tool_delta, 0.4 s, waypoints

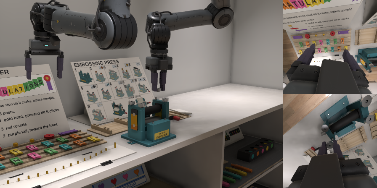R 68 229 1259, -1 100 1, -92 0 -39, 24. L -337 160 1120, -7 99 7, 88 3 46, 94. Base. Camera 413, 0 20 98, 100 -1 0

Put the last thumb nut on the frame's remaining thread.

R501510515500501488476 L500500500500500500500 B500500500
